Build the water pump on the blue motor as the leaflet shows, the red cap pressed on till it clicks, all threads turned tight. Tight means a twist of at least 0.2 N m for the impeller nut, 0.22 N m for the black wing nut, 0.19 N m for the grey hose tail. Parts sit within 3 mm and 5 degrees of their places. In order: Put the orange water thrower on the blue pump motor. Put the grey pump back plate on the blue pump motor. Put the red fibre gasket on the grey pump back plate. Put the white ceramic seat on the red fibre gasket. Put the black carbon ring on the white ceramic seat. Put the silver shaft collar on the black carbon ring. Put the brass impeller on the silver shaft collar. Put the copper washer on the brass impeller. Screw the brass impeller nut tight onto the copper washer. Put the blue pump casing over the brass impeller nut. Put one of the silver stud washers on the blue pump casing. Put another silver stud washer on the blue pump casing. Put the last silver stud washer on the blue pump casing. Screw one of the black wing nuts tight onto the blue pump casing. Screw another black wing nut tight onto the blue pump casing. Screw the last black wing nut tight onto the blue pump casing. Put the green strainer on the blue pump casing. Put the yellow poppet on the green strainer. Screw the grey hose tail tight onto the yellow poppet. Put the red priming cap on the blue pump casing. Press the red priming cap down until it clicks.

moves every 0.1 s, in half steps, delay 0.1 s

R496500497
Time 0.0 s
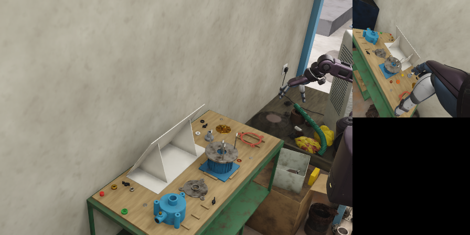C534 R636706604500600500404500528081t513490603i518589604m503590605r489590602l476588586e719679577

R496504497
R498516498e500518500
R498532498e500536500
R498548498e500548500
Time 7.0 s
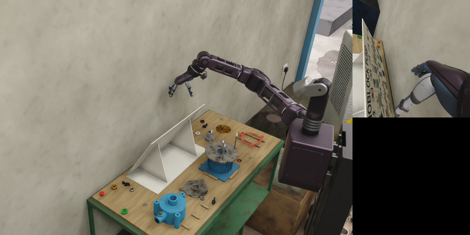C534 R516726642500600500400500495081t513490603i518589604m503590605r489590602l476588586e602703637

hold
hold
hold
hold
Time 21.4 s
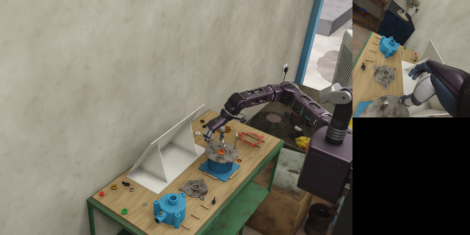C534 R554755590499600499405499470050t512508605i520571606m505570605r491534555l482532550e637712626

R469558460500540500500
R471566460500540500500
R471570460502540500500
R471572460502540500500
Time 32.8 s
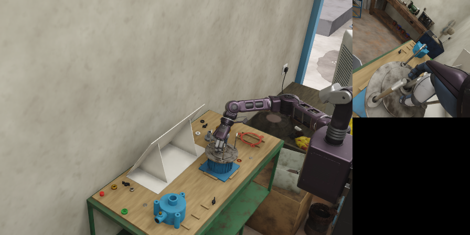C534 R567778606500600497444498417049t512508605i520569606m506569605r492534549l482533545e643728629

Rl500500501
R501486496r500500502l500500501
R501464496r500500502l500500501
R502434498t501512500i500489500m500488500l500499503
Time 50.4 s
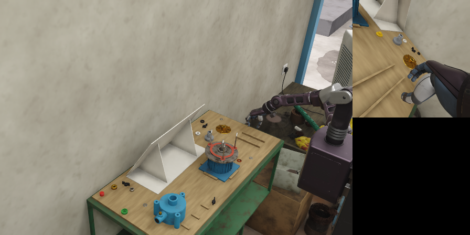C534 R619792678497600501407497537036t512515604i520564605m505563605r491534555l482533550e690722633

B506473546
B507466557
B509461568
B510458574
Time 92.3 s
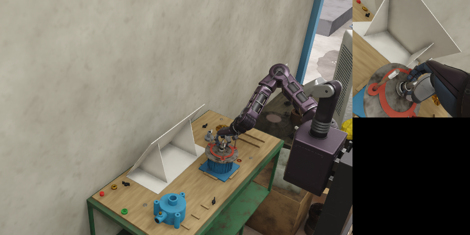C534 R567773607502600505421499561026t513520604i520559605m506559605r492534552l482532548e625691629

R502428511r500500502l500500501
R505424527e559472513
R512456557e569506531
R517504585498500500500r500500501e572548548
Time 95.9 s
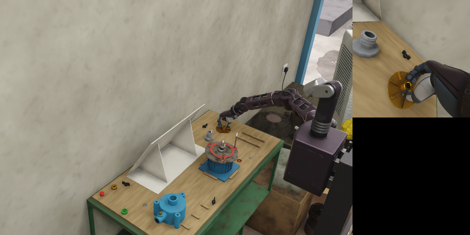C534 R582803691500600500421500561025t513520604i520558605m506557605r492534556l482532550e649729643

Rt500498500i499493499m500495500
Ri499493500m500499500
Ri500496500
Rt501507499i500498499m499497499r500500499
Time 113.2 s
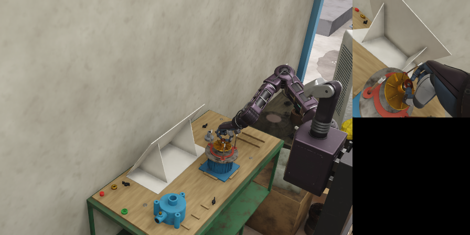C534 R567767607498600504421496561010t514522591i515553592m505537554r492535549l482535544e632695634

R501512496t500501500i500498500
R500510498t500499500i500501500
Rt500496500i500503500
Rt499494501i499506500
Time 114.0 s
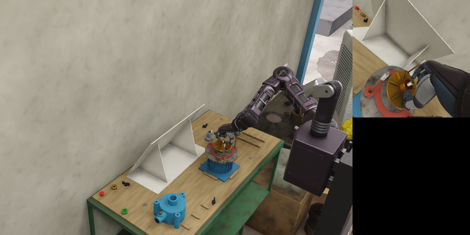C534 R568769607498600504421496561020t513516591i514561592m505536558r492535550l482534545e631697634

Rm500500503r500499504l500500503
R499490496
R499472496
R501452496l500500501
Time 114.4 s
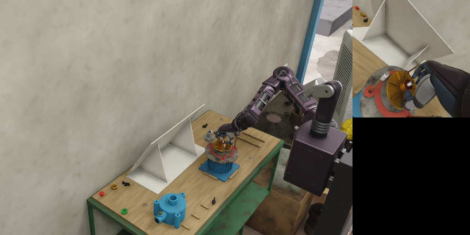C534 R568769607498600503421496561021t513516591i514562591m505537562r492534555l482533549e631697634

R500440498e520458492
R500440498498500498500
R498446498494500497500
R498462498493500495500
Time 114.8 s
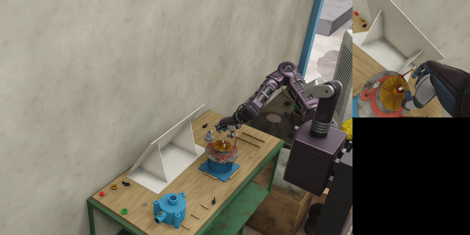C534 R568758607498600503421496561021t513516591i514562591m505537562r492534555l482533550e635690633

hold
hold
hold
hold
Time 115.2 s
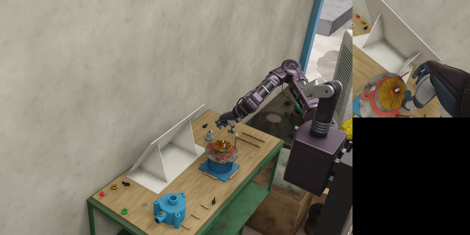C534 R567754607500600500421500562021t513516591i514562591m505537562r492534555l482533550e637687633

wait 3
Rt500500501i500501502m500500501
Rt501496506i500506508m500501510r500499504l501500501
Rt501487512i501516513m499511529r499501521l501498512
Rt500478511i502521510m498537539r498523542l499509532
R500500498t499479505i504515504m499548530r497546541l494536538
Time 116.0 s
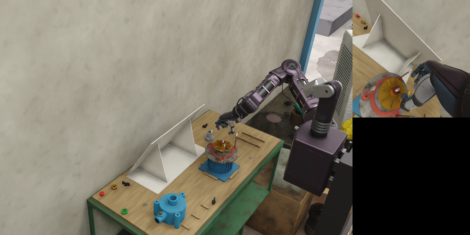C534 R567754607500600500421500561038t514507601i514576603m504541584r492532570l483531558e637687633

Rm500540512r499553522l493554522
Rt499494499i502504499m500521501r500531505l496542504
Rr500515498l499521494
Rr500506499l500508496
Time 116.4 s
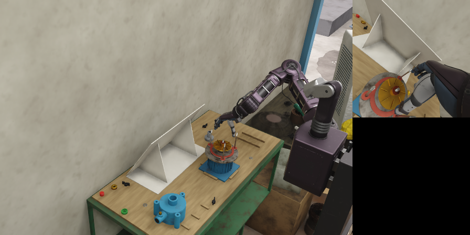C534 R567754607500600500421500561081t513490603i517587604m504588605r490585603l476583589e637687633

hold
Rr500502500
R508496501500502500500t500516501i500485501m500488500r500489500l500491504
R524488513500504500500t500518501i500484501m500487500l501491505
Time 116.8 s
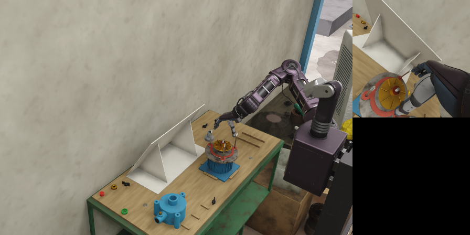C534 R568754607500600500421500562081t513490603i517588604m503589605r490589602l476587586e637687633

R550482528500508500500t500516501i500486501m500488500r500489500l501492504
R575482545502512500500t500514500i500487500m500488500r500489500l500491502
R590486553502514500500t500506500i500489500m500488500r500489500l500487502e608508522
R588488553500514500500t500505500i500495500m500489500r500489500l500488500e609514516
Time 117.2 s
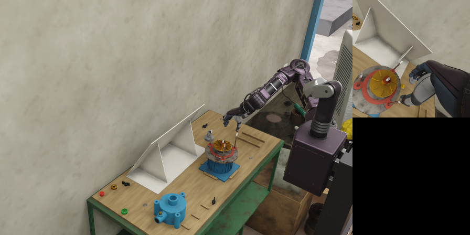C534 R579751614500600500425500566045t513512604i517567605m503571605r490573603l477574592e647688636

R575490545500512500500t500503500i500498500m500495500r500495500l500494499e598518510
R559494533500510498500t500503500i500499500m500497500r500496500
R540496524500506498500i500497500m500499500
R521498510500504498500i500499500
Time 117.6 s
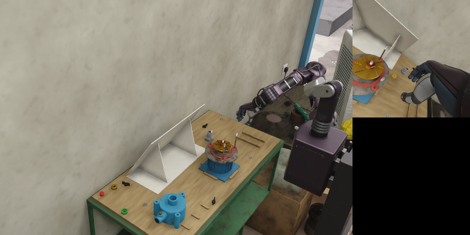C534 R593749623500600500431500572035t513515604i517563605m504563605r490565603l477565592e667691638

Rt500503500i500498500m500499500
Rt500501500i500501500
hold
Rt500499500
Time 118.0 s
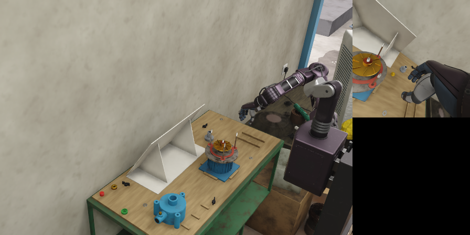C534 R595749624500600500431500573033t513517604i517562605m504562605r490564603l477565592e670692639

hold
B500502501
B502507502
B503515505
B505524508
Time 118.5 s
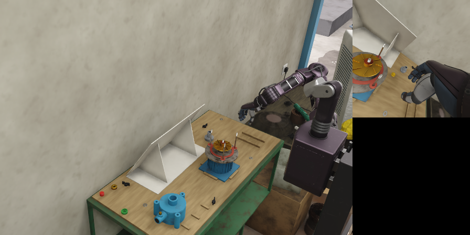C534 R594749623500600500431500573034t513516604i517563605m504562605r490564603l477565592e669692638

B507533512
R495498495 B509541514
B510547517
B511554519
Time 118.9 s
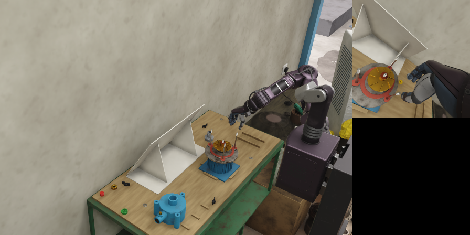C534 R578749612500600500429500570034t513516604i517563605m504562605r490564603l477565592e655692630

B512560521
B513564522
B514569524
B514571525
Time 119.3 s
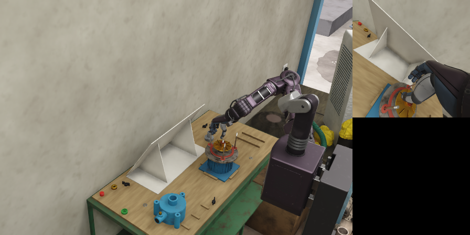C534 R554749590500600500425500566034t513516604i517563605m504562605r490564603l477565592e631692614

B514573525
B514572525
B515573525
B514570524
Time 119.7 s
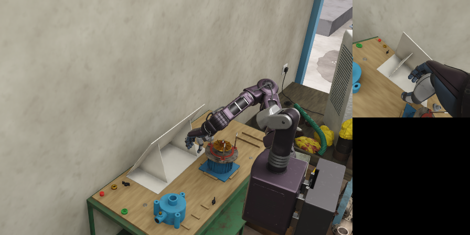C534 R527749563500600500420500560034t513516604i517563605m504562605r490564603l477565592e602692592

B514567524
B513563522
B512558520
B511553518
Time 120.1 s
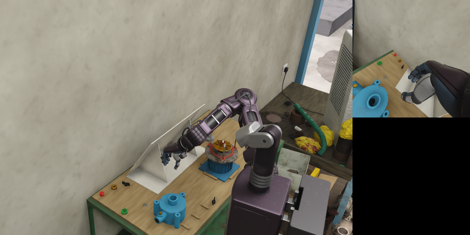C534 R503749536500600500416500554034t513516604i517563605m504562605r490564603l477565592e576692570

B509545516
B508539514
B507531511
B505523508
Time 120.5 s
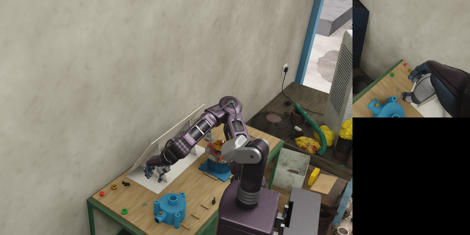C534 R489749517500600500414500551034t513516604i517563605m504562605r490564603l477565592e559693553

B503514505
hold
hold
hold
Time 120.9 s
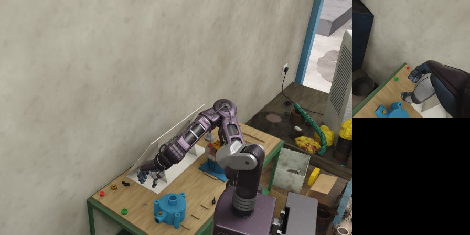C534 R485749512500600500413500550034t513516604i517563605m504562605r490564603l477565592e553693547

hold
hold
R496500497
R490512512
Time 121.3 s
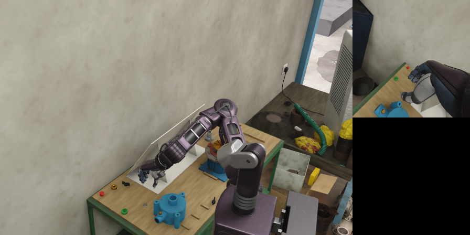C534 R485749512500600500413500550034t513516604i517563605m504562605r490564603l477565592e553692548

R478526528500502500500
R463542546500504500500
R450552558500506500500
R445558565500506500500
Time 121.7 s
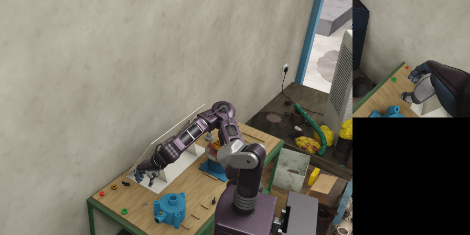C534 R480755519501600500414501551034t513516604i517563605m504562605r490564603l477565592e552696549

R444558569502506500500
R444560569502506502500e477544506
R444560569e475554505
R442562569500504502500e465548500
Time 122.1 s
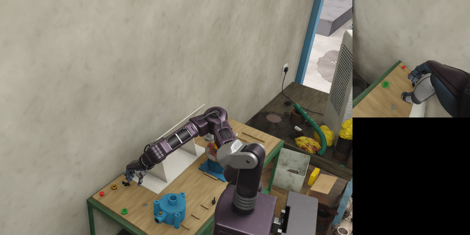C534 R468767533500600500416501555034t513516604i517563605m504562605r490564603l477565592e547702549

R442560571500506500500e460538495
R442560569502506500500e453532489
R445558567502506502500e452534487
R445558567502506502500e446536482
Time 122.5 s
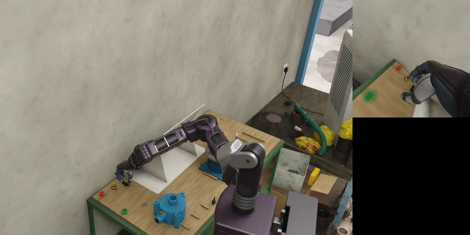C534 R457780547501600500418501557034t513516604i517563605m504562605r490564603l477565592e539711548

R445556565502506502500e443540477
R451550556e448540476
R459542547502504502500e452538475
R469530537
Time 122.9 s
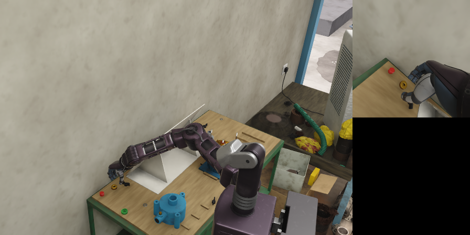C534 R447791560501600500420501560034t513516604i517563605m504562605r490564603l477565592e528718544

R477520526
R487510514
hold
hold
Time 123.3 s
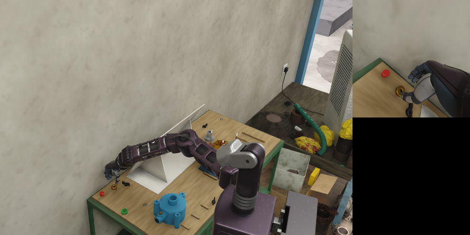C534 R443795565500600500421500561034t513516604i517563605m504562605r490564603l477565592e522723540

hold
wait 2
R503496496
hold
R502496498500502500500
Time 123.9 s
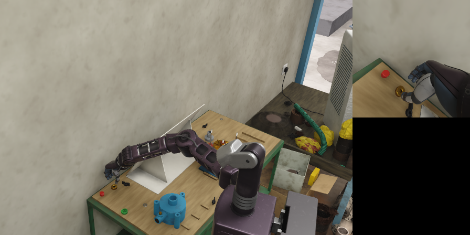C534 R442795565500600500421500561034t513516604i517563605m504562605r490564603l477565592e522723540

hold
hold
hold
R503522494
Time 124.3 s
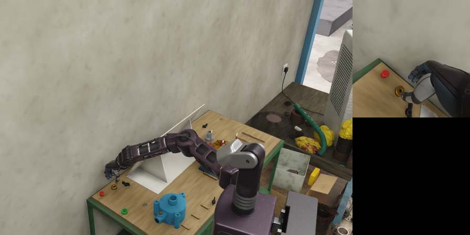C534 R443794565500600500421500562034t513516604i517563605m504562605r490564603l477565592e522723541

R503544494
R503550494
R500538498
R502524498
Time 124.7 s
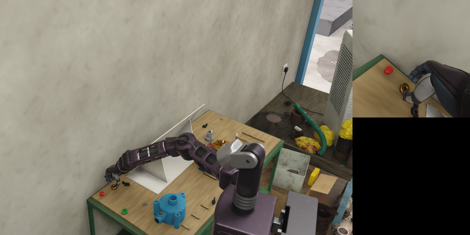C534 R443801565500600500421500561034t513516604i517563605m504562605r490564603l477565592e521727539

R502510498t500505500i500495500m500495500r500494500l500495500
R501502496
R501500496i500495500m500495500r500494500l500496500
Rt500504500i500495500m500495500r500494500l500495500
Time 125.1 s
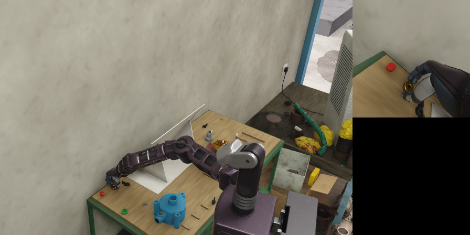C534 R443805565500600500421500561027t513519604i517559605m504558605r490559603l477561592e520730538

Rt500504500i500495500m500495500r500494500l500495500
Rt500501500i500494500m500498500r500494500l500495500
Rt500499500i500494500m500501500r500494500l500495500
Rt500505499i500498499m500499499r500496500l500495500
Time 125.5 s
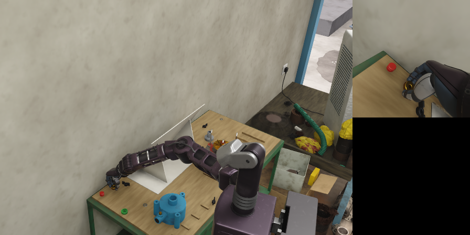C534 R443805565500600500421500561021t513521605i517554606m504555606r490552603l477556592e520730538

Rt501511498i500498499m500497499
Rt501512497
Rt501508498i500497499
Ri500495498m500496499
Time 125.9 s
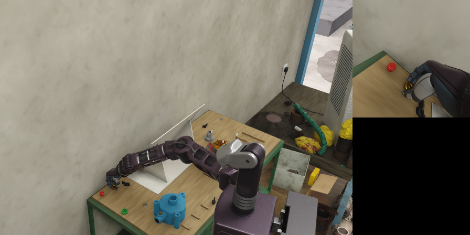C534 R443805565500600500421500561019t513523604i518554606m503555605r490548603l476551592e520730538

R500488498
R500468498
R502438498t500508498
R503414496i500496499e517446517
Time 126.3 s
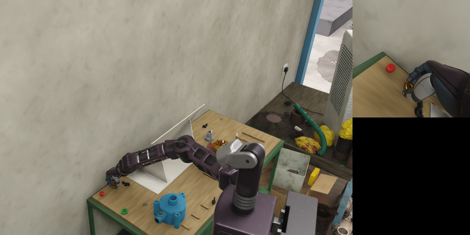C534 R443803565500600500421500561019t513522604i518553605m503555605r490548603l476551592e521729539

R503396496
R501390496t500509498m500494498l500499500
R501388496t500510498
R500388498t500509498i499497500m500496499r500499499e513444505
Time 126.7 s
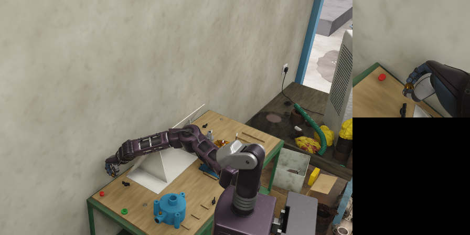C534 R443784565500600500421500562014t514525604i518550604m503555606r490548603l476550592e525718542

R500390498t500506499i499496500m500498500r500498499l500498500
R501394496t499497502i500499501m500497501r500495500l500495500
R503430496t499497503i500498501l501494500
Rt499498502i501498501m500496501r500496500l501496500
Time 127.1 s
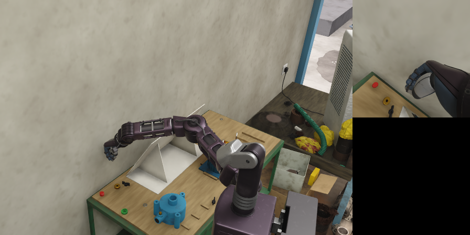C534 R443762565500600500421500561001t513534602i517547604m503549605r490546602l476548592e528707543

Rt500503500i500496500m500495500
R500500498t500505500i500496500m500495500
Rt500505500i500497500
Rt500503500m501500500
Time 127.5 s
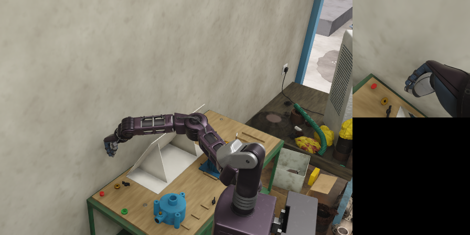C534 R443759565500600500421500562000t513533604i518544606m503544605r490542602l477544592e529706543

R503512496t500499500i500501500m500504500r500503501l499503500
R504534499t500491501i500510501m500511501r499512501l497511501
R508562501t500484500i500513500m500515500r500516501l499515501
R510584502t500484500i500518500m500515500r500517500l501514500
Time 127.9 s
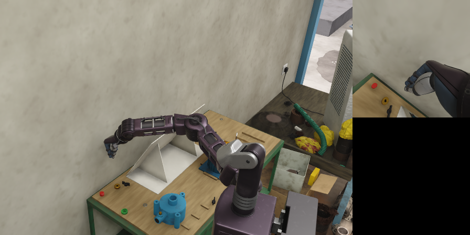C534 R443762565500600500421500561001t512532605i518544606m503547606r489546603l476548592e529707543

R512596502502500498500t500489499i500513498r500511499l501509499
R510600500507500495500t500495499l501507499e485540495
R508590500509500494500
R507576497512500492500
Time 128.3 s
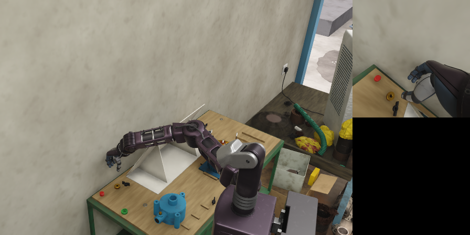C534 R445780566502600502421500562032t512517605i518562606m503562606r489563602l476563592e527715543

R506560499
R506544499
R506526499
hold
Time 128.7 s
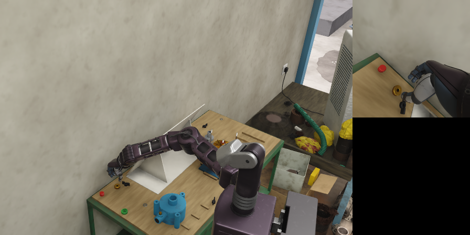C534 R446793567505600507421500562033t513516604i518563605m503562606r489563602l477565592e524722542

hold
R500498498
hold
R500498498
R501504496
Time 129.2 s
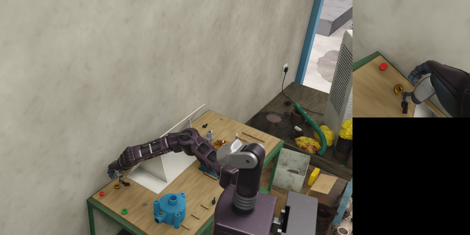C534 R446795567505600507421500562034t513516604i518563605m503562606r489563602l477565592e524723542

R501524496
R501544494
R501546496
R502536498
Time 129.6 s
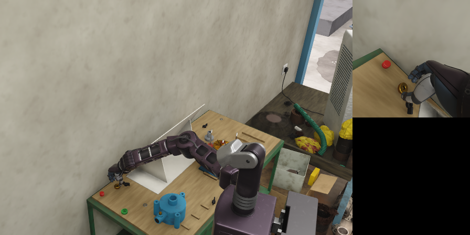C534 R446801566505600507421500561034t513516604i518563605m503562606r489563602l477565592e523725541

R500520498
R501508496t500505500i500495500m500494500r500495500l500496500
R501502496
Rt500505500i500495500m500494500r500495500l500496500
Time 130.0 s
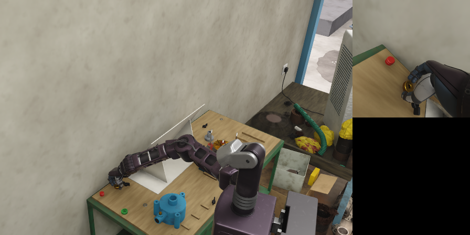C534 R446805566505600507421500562028t513518604i518560605m503559606r489561602l477563592e522729539

R502500498t500504500i500495500m500494500r500495500l500495500
Rt500504500i500495500m500494500r500495500l500495500
Rt500499500i500495500m500499499r500495500l500495500
Rt500502500i500499500m500498499r500493500l500492500
